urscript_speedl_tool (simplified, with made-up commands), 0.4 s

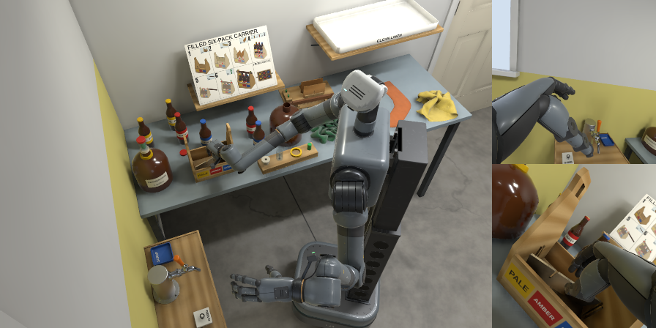R -246 1464 1260, -17 95 25, -53 -31 79, 22, tips 17 28 123, 25 66 125, 6 66 124, -13 40 67. L -46 1090 484, -57 55 61, 82 34 46, 96, tips 17 13 122, 29 -106 123, 6 -107 125, -18 -107 121. Base. Camera 1565, -4 77 63, 100 6 0

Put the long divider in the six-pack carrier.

right: speedl(in_tool([-0.001, 0.001, 0.061, 0.01, 0.01, 0.00]), a=5)
right: rq_move(196)
right: set_thumb([0.000, 0.000, 0.000])
right: set_index([0.000, 0.000, 0.000])
right: set_middle([0.000, 0.000, 0.000])
right: set_ring([0.000, 0.000, 0.000])
left: speedl(in_tool([0.000, 0.000, 0.000, 0.00, 0.00, 0.00]), a=5)
left: rq_move(0)
left: set_thumb([0.000, 0.000, 0.000])
left: set_index([0.000, 0.000, 0.000])
left: set_middle([0.000, 0.000, 0.000])
left: set_ring([0.000, 0.000, 0.000])
set_base([0.000, 0.000, 0.000])
